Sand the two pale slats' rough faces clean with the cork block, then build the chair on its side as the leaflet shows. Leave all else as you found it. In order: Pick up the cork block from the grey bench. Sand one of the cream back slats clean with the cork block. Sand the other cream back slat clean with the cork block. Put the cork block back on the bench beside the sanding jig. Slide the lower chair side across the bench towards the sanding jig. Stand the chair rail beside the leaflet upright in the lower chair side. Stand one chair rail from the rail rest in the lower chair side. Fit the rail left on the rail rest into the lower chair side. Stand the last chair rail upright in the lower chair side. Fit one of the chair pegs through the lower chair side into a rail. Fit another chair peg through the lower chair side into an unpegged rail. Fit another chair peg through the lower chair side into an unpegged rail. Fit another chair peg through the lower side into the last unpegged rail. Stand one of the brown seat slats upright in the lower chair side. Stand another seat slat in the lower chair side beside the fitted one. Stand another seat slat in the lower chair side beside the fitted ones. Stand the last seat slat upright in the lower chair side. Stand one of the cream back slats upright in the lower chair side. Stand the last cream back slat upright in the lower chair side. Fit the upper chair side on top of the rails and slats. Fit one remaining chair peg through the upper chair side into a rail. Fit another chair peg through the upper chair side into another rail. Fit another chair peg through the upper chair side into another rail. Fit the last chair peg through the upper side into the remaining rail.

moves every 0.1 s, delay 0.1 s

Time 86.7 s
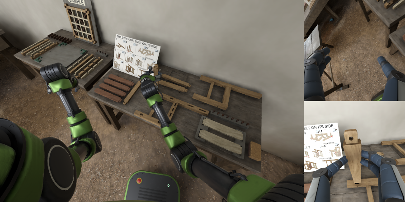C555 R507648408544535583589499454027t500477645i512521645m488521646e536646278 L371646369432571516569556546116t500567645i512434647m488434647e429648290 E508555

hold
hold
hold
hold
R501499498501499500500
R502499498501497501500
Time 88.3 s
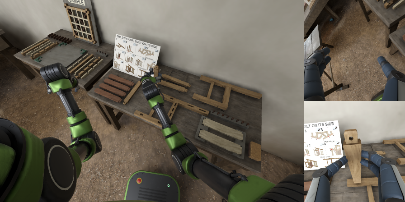C555 R507652408541536584590500456027t500477645i512521645m488521646e538647277 L371646369432571516569556546116t500567645i512434647m488434647e429648290 E508555

R501507499
R501506498
R501505498
hold
R501503499
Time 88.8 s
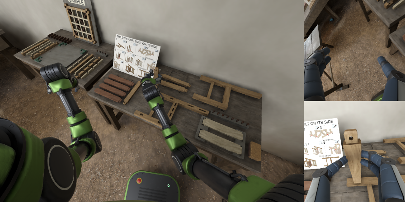C555 R507654408541535584590500456027t500477645i512521645m488521646e538647277 L371646369432571516569556546116t500567645i512434647m488434647e429648290 E508555

R501499499500500500500
hold
hold
hold
hold
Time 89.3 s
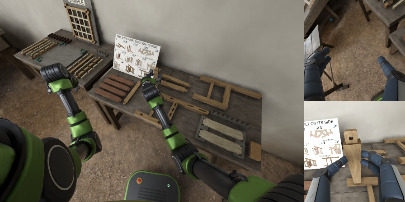C555 R507654408541535584590500456027t500477645i512521645m488521646e538647277 L371646369432571516569556546116t500567645i512434647m488434647e429648290 E508555

hold
Rt500523491i500481493m500480493
Rt500509498i500492498m500492498
Rt500499500i500501500m500501500
Rt500498500i500502500m500502500
Rt500497500i500503500m500503500
Rt500497500i500504500m500504500
Rt500495500i500505500m500506500
R501499499t500497500
Rt500498500i500503501
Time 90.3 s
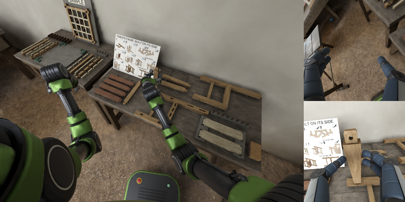C555 R507654408541535584590500456041t500470645i512528646m488529647e538647277 L371646369432571516569556546116t500567645i512434647m488434647e429648290 E508555

hold
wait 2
R495492488
R491483478502500500500
R492465477507501502500
R497449485511502504500
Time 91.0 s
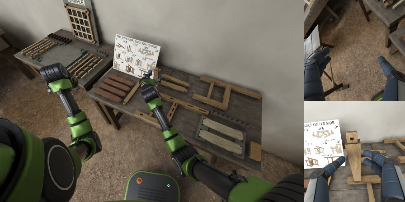C555 R504649403541534585590502456043t500469645i512530647m488530647e538649273 L371646369432571516569556546116t500567645i512434647m488434647e429648290 E508555

R502437498514502507500
R506434508516501508500
R508434515516500509500
R509439517516500509500
R507455512511500507500
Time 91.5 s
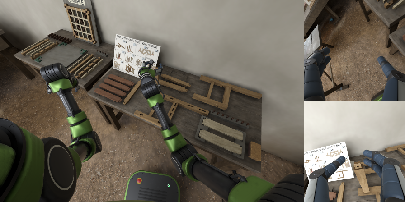C555 R506622406539519590588521458043t500469645i512530647m488530647e537647277 L371646369432571516569556546116t500567645i512434647m488434647e429648290 E508555

hold
hold
hold
hold
hold
B501497498
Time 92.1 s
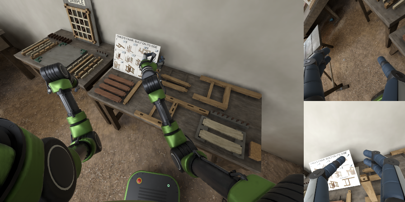C555 R507617408538516591587526459043t500469645i512530647m488530647e537646279 L371646369432571516569556546116t500567645i512434647m488434647e429648290 E508555

B502489493
B504478486
B507466478
B509456471
B510447465
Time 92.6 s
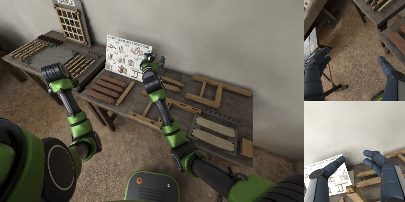C555 R508617408539516591587526458043t500469645i512530647m488530647e539646279 L373646369432571516569555546116t500567645i512434647m488434647e431648290 E508555

B511440460
B512435458
B512434457
B511434456
B511437457
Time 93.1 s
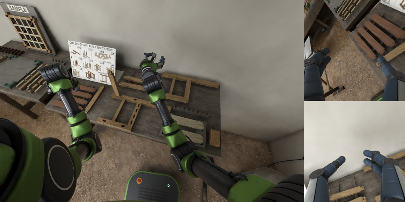C555 R507617408538516591587526459043t500469645i512530647m488530647e532646278 L371646368432571516569556546116t500567645i512434647m488434647e424648288 E508555

B511442461
B510449466
B508458472
B506468479
B504480487
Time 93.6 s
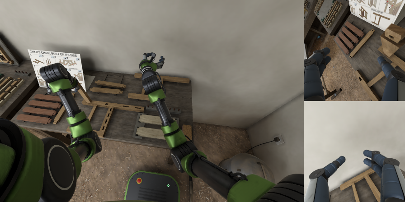C555 R506617408538516591587527459043t500469645i512530647m488530647e535646278 L370645368431571516569556546116t500567645i512434647m488434647e427648289 E508555

B502491494
hold
hold
hold
hold
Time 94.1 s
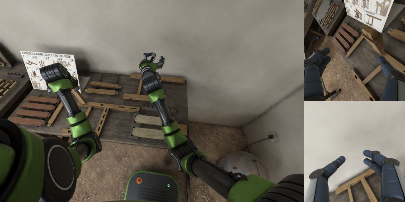C555 R507617408538516591587526459043t500469645i512530647m488530647e537646279 L372646369432571516569555546116t500567645i512434647m488434647e429648290 E508555

hold
hold
hold
hold
R500499499 L521503506502494495500t500495500i500504500m500504500
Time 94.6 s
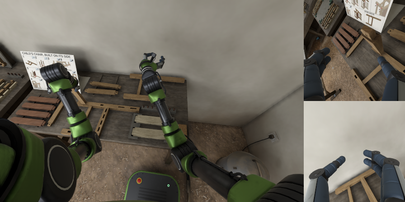C555 R507617408538516591587526459043t500469645i512530647m488530647e536646279 L371646369432571516569556546116t500567645i512434647m488434647e428648290 E508555

L543506514503488491500t500487500i500512500m500512500
L558510521504483487500t500487500i500512500m500512500
L558513523504482486500t500488500i500512500m500512500
L552516524504481485500t500487500i500512500m500512500
L546518524505481485500t500487500i500512500m500512500
